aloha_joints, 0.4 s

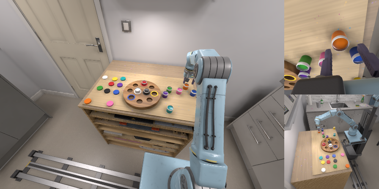R joints -4 44 -9 72 -15 76 -27, 677 -15 76, 0 -1 -100, -1 -100 1, 51. Torso joints 455. Base. Camera 19 199 582, 67 12 -73, 18 -98 0
[-0.067, 0.768, -0.165, 1.252, -0.256, 1.334, -0.472, 0.71, 0.455, 0.000, 0.000, 0.000]

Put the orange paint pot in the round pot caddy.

[-0.069, 0.794, -0.160, 1.280, -0.231, 1.267, -0.447, 0.71, 0.455, 0.000, 0.000, 0.000]
